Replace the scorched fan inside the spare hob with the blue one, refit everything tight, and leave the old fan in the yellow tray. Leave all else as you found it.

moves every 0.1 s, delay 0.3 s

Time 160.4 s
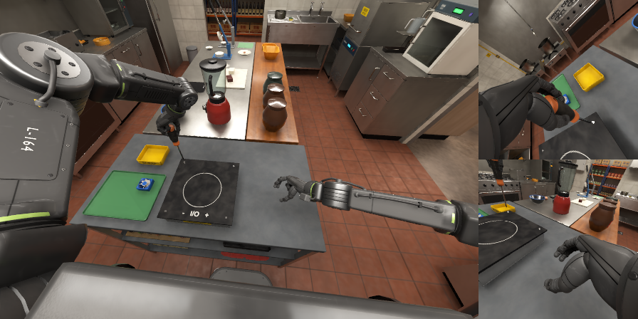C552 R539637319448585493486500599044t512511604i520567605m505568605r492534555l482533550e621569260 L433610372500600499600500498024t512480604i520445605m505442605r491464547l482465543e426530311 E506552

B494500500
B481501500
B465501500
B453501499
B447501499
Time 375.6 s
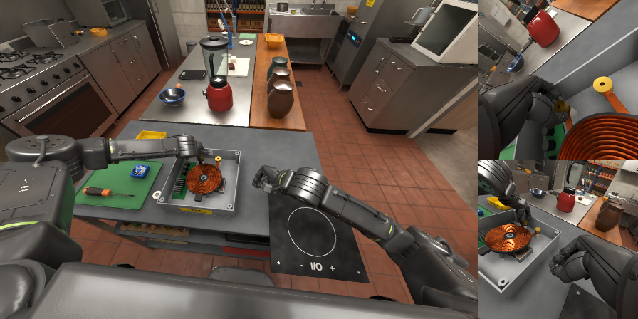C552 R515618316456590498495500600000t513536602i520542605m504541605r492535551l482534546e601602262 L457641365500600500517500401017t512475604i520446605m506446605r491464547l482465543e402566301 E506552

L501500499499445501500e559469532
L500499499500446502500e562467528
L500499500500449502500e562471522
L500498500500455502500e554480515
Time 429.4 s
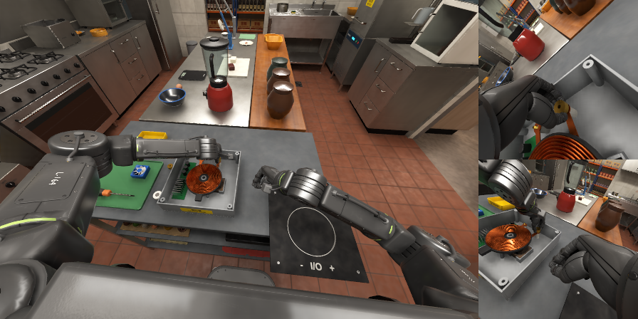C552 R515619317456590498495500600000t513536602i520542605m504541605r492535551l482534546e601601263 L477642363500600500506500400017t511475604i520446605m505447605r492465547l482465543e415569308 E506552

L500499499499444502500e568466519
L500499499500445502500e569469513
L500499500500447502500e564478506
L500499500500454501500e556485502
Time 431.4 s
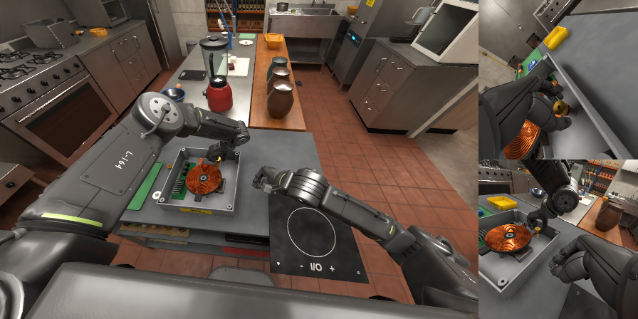C552 R515618316456590498495500600000t513536602i520542605m504541605r492535551l482534546e601601262 L477641363500600500599500489036t513485604i520437605m505437605r491465551l482467545e456554317 E506552

L499482498500556500500r500500501l501499501e459473499
L499484498500566499500r500500501e446480497
L500487497500571499500e432496493
L501492498500573499500e423512487
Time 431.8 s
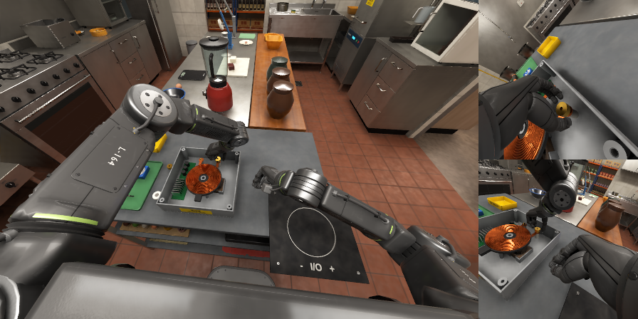C552 R515618316456590498495500600000t513536602i520542605m504541605r492535551l482534546e601601262 L477639363500600500595500468036t513486604i520437605m505436605r491466554l482468549e452549318 E506551

L501495498500574499500e421524481
L500497499501574499500e428523477
L498497500502573499500e443515477
L498498499502568499500e461507481
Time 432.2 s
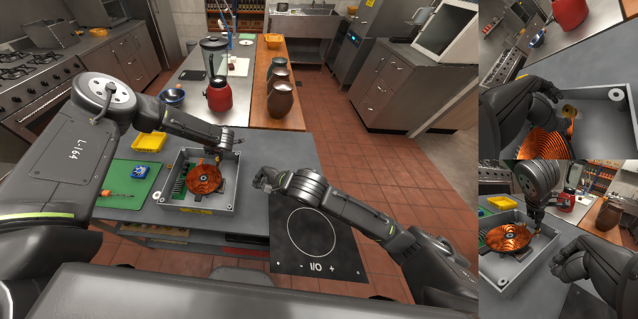C552 R515619316456590498495500600000t513536602i520542605m504541605r492535551l482534546e601601262 L477635363500600498547499412036t513486604i520437605m505436606r491466555l482467550e433545316 E506551

Re501500500 L498499499501563499500e477499489
L499499499501556499500e498485498
L499499502502547498500e500497500
L500499505502539498500
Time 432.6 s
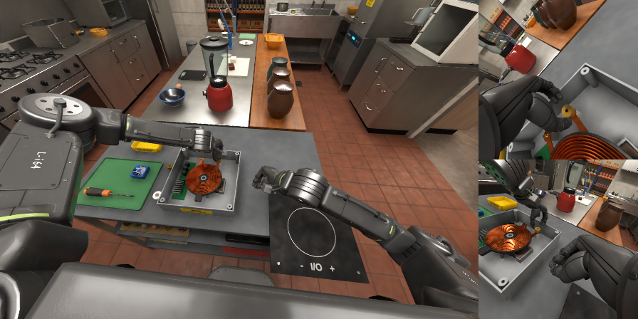C552 R515619316456590498495500600000t513536602i520542605m504541605r492535551l482534546e602601262 L477635362499600498469498405036t513486604i520437605m505436606r491466555l482467550e414550310 E506552

L500500504502535498500e490538494
L500502501501537499500e492548493
L499507499500547499500
L498512498500557499500
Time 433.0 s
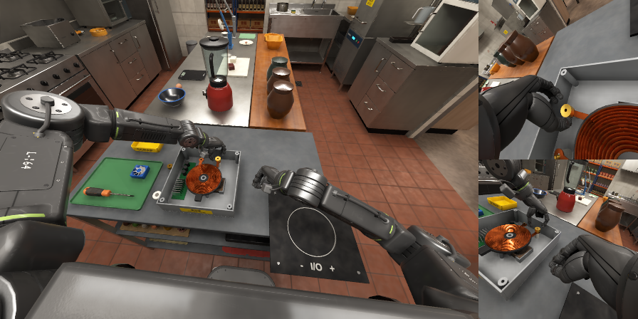C552 R515618316456590498495500600000t513536602i520542605m504541605r492535551l482534546e601601262 L477635362498600499423498436036t513486604i520437605m505436606r491466555l482467550e411549309 E506552

L500515498500557498500
L502516498500549497500
L502511497500532497500
L501506497
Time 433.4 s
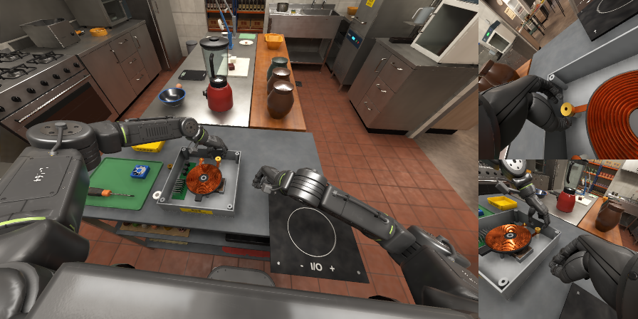C552 R515618316456590498495500600000t513536602i520542605m504541605r492535551l482534546e602601262 L477637363497600500402497479036t513486604i520437605m505436606r491466555l482467550e412564308 E506552

hold
hold
L500500499500501501500
hold
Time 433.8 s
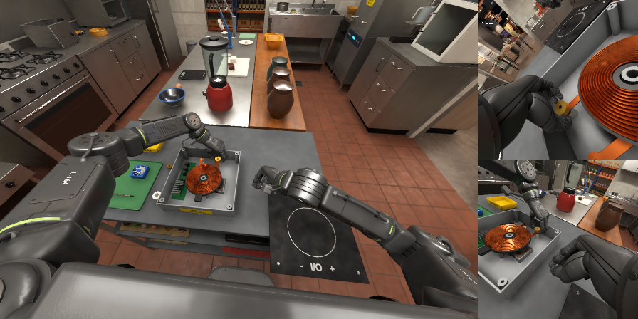C552 R515618316456590498495500600000t513536602i520542605m504541605r492535551l482534546e601601262 L477641362500600500402500521036t513486604i520437605m505436606r491466555l482467550e420572309 E506551

hold
hold
Lt500497500i500503500m500503500
Lt500492500i500509500m500509500
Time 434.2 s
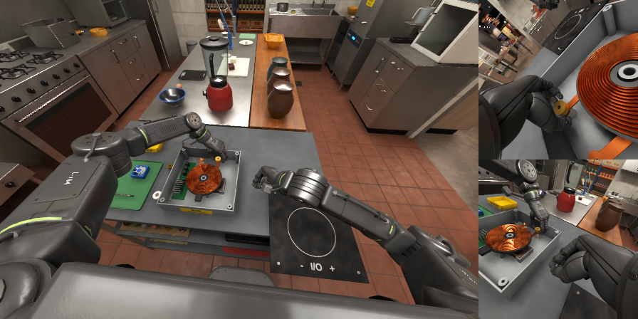C552 R515618316456590498495500600000t513536602i520542605m504541605r492535551l482534546e601601262 L477641363500600500403500523036t513486604i520437605m505436606r491466555l482467550e422572310 E506552

Lt500493500i500507500m500506500
Lt500493499i500503499m500503498l500500499
Lt499500500i500502500m500503499l500501500
Lt500497500i500504500m500505500
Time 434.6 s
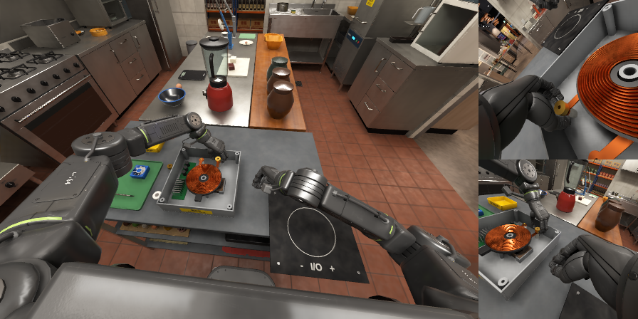C552 R515618316456590498495500600000t513536602i520542605m504541605r492535551l482534546e601601262 L477641363499600500403499524027t513481604i520442605m505441606r491466555l482467550e422572310 E506552

Lt500497500i500502500m500502500
Lt501488497i499505498m500504498r500500498l500500498
L500499499501499500500t502483494i499508497m500506496l501500498
L500499499501492500500r500500497
L500498498500483500500t502482495i499510498m500508498l501499498e486494496
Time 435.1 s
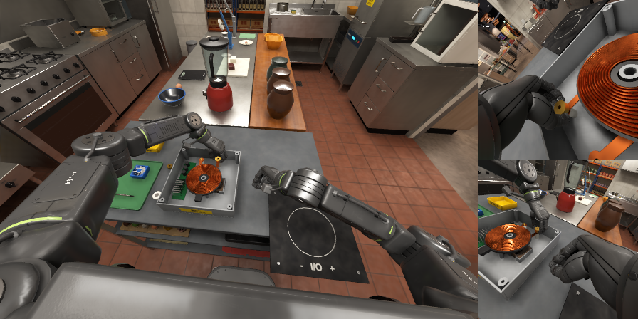C552 R515618316456590498495500600000t513536602i520542605m504541605r492535551l482534546e601601262 L477641363499600500403500523020t513478604i520445606m505446605r491466555l482468550e422572310 E506551

L500498498500472500500r500500498l501500498
L500498498500462499500t502482494i498510497r500500498
L500499498500454500500t503480493i498511496m499509496r500500498l500500498e475481492
L500499499501450500500r500500498l500500498
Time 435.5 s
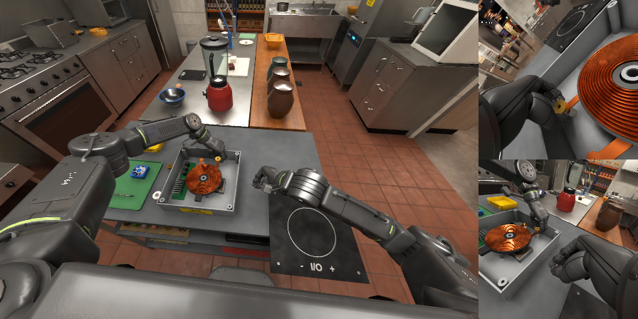C552 R515618316456590498495500600000t513536602i520542605m504541605r492535551l482534546e601601262 L477642363499600500401499516017t512476603i521445605m505446604r492466553l483467548e419572309 E506551

L500499499501452499500r500500498e494462504
L500499498501456498500r500500498l500499498e499465505
L501499497500459498500e498486501
L502499497499456498500
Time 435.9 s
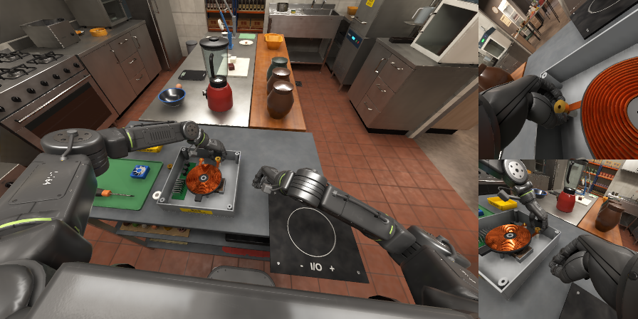C552 R515619316456590498495500600000t513536602i520542605m504541605r492535551l482534546e601601262 L477642363497600500404498471016t512475604i521446605m505447604r492466550l482467545e411566307 E506552

L501499498500451499500t504481493m500508497r500499499l500499499
L500498499502446499500
L500499501502444499500t509481494
L500499502501443499500e517522505
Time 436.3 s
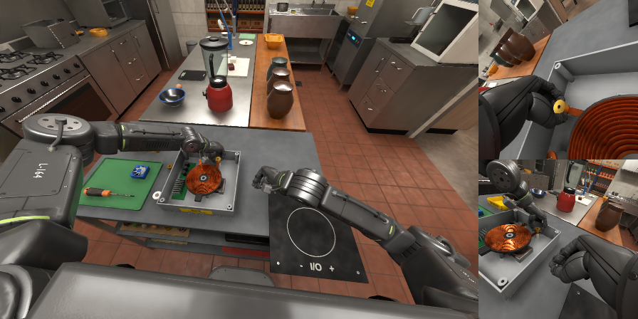C552 R515619316456590498495500600000t513536602i520542605m504541605r492535551l482534546e601601262 L476642362498600499429498430016t510475604i521446605m505446604r492467549l482466544e410559307 E506552

L500500502500443499500t511483494i497512496m498512495r500499499l500499500e528515512
L500500502499443500500e535509516
L501500500499443500500e541499519
L501499499499444501500t506479492m500508496r499499499e549489522
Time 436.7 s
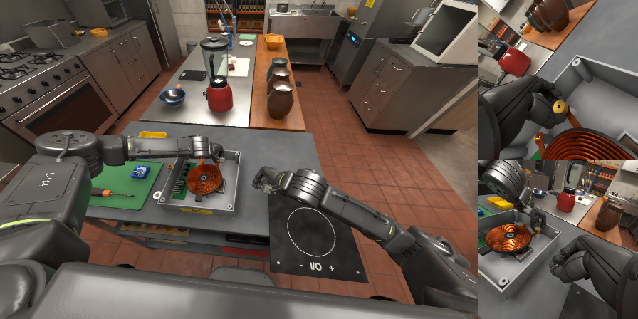C552 R515619316456590498495500600000t513536602i520542605m504541605r492535551l482534546e601602263 L477642363500600500478500402016t509474603i521445605m506444606r492466548l482466543e411568307 E506551

L501500498499444501500e557474524
L501500499499444501500e563466522
L501499500500445501500e568464518
L500498500500446502500t504481493e568470512
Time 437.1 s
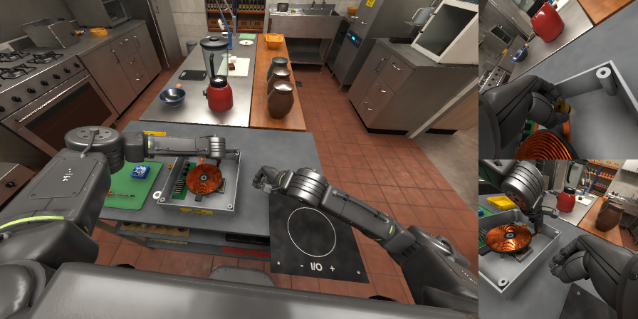C552 R515618316456590498495500600000t513536602i520542605m504541605r492535551l482534546e602601262 L477641363501600500539499408016t513476604i520446605m504448604r492465547l482465543e422568312 E506552

L500498500500448502500e564479506
L500498500500455501500e553488502
L501499500500464500500e542494499
L500499500500477500500
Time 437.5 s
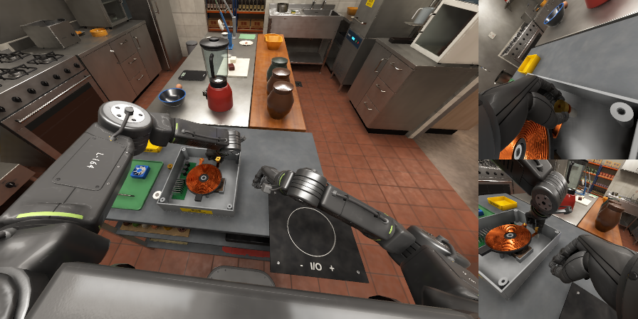C552 R515619317456590498495500600000t513536602i520542605m504541605r492535551l482534546e601601263 L477642363501600499584499445016t514475604i520445605m504448604r491464547l482465543e441557318 E506551

Lt503486496i499507498m500505498
L500499500t501497500i500502500m500501500
Lt501501500i500499500m500499500
Lt501501500i500498500m500499500
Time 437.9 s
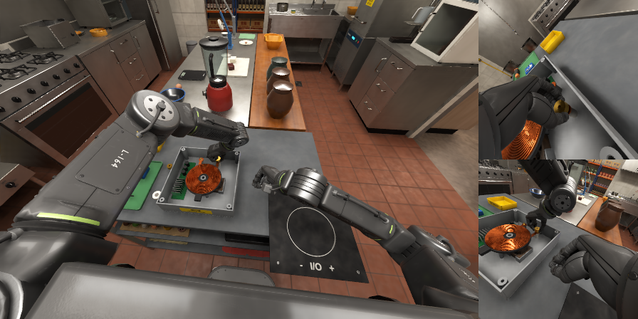C552 R515618316456590498495500600000t513536602i520542605m504541605r492535551l482534546e601601263 L476641363500600500599500485016t513476604i520446605m504448604r491464547l482465543e454553318 E506552

Lt501501500i500497500m500498500
Lt501501500i500497500m500498500
Lt501506500i500493500m500493500r500500501l500500501
Lt501507500m501491500r500502505l501502504
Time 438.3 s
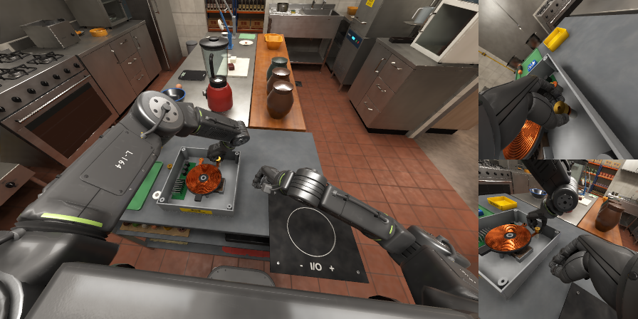C552 R515618316456590498495500600000t513536602i520542605m504541605r492535551l482534546e601601262 L476641363500600501599500489021t512479604i520445605m504446605r491464547l482465543e456553318 E506552

Lt500505500m501493500r500501504l500501503
Li500498500r501502504l501502504
L500498498500503500500r500500504l500500502
L500492498500513500500
